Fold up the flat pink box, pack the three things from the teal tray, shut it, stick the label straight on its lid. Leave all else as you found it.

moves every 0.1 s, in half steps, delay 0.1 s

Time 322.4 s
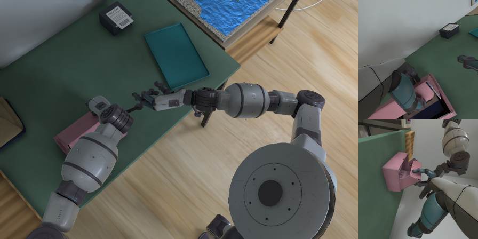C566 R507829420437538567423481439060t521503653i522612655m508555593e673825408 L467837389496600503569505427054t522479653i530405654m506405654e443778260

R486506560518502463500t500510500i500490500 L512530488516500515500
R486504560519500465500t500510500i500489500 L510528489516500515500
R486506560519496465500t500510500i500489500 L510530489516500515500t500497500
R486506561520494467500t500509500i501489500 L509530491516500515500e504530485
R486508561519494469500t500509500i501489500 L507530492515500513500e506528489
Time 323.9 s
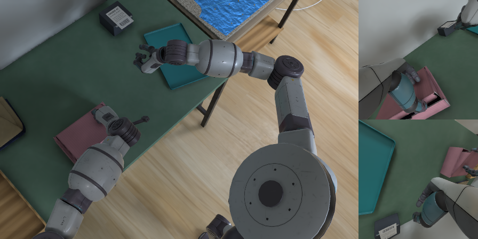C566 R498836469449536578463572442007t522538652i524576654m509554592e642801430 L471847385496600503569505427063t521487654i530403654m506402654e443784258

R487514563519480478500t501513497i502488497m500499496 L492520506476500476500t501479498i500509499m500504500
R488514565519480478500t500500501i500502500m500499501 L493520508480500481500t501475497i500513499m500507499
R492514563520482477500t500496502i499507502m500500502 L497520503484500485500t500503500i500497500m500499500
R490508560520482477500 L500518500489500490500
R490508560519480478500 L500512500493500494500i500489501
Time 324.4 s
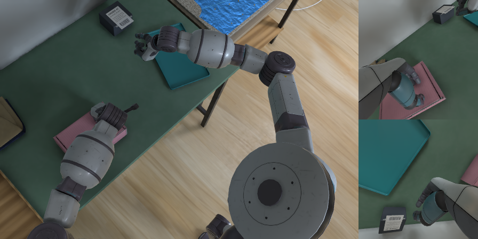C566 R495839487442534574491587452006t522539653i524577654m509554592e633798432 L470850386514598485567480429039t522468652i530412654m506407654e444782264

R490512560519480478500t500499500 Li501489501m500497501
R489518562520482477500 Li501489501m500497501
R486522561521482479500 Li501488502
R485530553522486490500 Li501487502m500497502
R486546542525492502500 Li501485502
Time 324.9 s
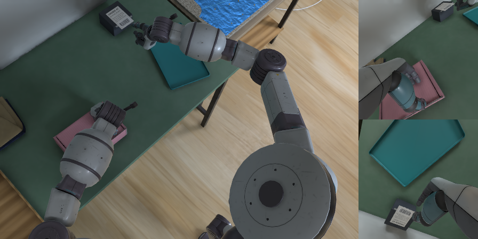C566 R492842503435533569517594470009t522537654i523579655m509554593e623796432 L470850386516597483567477429053t521480653i530409654m506404654e445782265

R487560528526496512500 Li501485501
R489562518522500519500 Li500484501
R493542508513500514500 Li500484501
R496516502 Li500483501
R498502501
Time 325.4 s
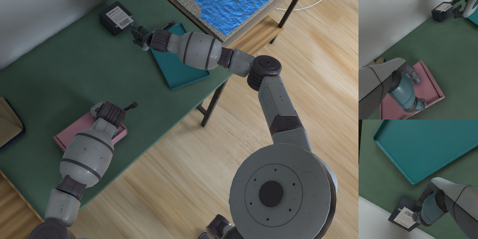C566 R489854510431515571510599489009t522537654i523579655m509554593e622804430 L470850386515597484567477429054t521480653i530408654m506404655e444782265

Li501482500
hold
Li501482500
R497506503
R495508504 Li500483500
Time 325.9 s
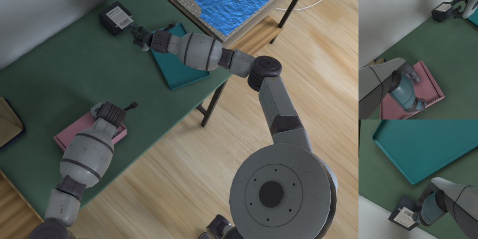C566 R489854510430514571509599490009t522537654i523579655m509554593e623804430 L471850386516597484567477429056t521480653i530405654m506403655e444782265

hold
L499518503497498497500i500483500
Lm501499500
hold
R493506508503500501500 L496508502
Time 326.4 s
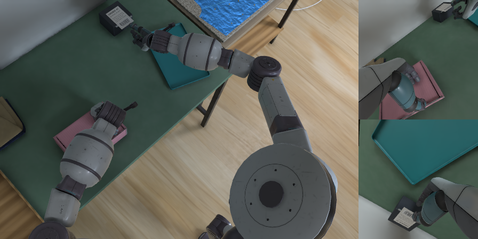C566 R489854510431514571509599490009t522537654i523579655m509554593e622805430 L471850386516597484567477429056t521480653i530404654m506403655e444782265

R481508520506498504500 L496484502i501483501
R470510529507498506500 L496458502i501486501m500501500e497472503
R470506531 L497440503i500503501m499501500e495462504
R478500523 L500444500i499513500e497468503
L504470498i499514499
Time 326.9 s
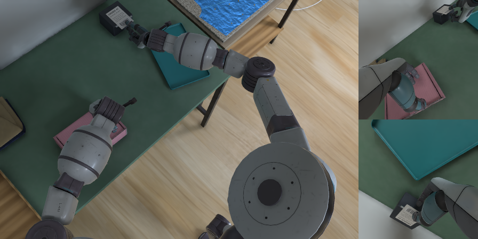C566 R483856516430509570507600494009t522537654i523579655m509554593e616806429 L470842386517597483567476430064t521480653i530389655m506403655e444777265

Li500509499
L500504500
R498502501
Rt499504500i500497500
Rt500506500i501495500
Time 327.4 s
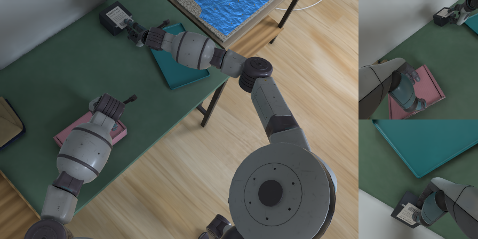C566 R482856517430509570507600494009t522537654i523579655m509554593e614806428 L470838386517597482567476430057t521480653i530403655m506403655e444775265

Rt500506500i501494500
Rt500506500i500494500
Rt500505500i500495500
Rt500505500i501494500
Rt500505500i501494500
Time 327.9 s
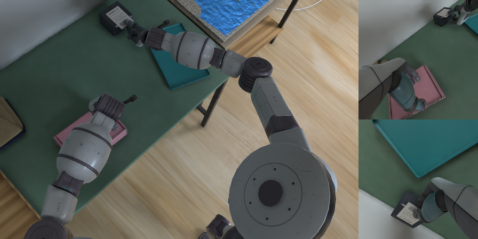C566 R482855517430509570507600494000t522545654i524572655m509554593e614806428 L470838386517597482567476430057t521480653i530403655m506403655e444775265

Rt500501500
Rt500504498i500497498m500500499
Rt501508497i501494497m500500496
Rt501512496i502491496
Rm500500496
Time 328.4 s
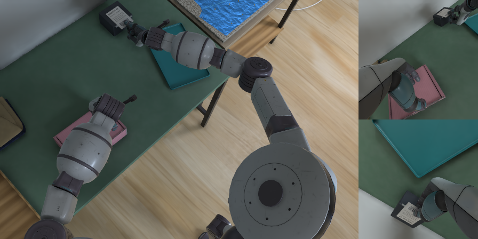C566 R482855517430509570507600494000t522548653i525565654m509555591e614806428 L470838386517597482567476430057t521480653i530403655m506403655e444775265

Ri501492497m500500496
R506498495t501511496m500500496 L486500493503510501500t500498500i500503500m500503500
R520486482m500500496 L454496477507534501500t500495500i500506500m500507500
R530464469497500499500m500500496 L425494462511552499500t500492500i500509500m500510500
R533430461493500494500 L415492454513558499500t500490500i500510500m500507500e485502410
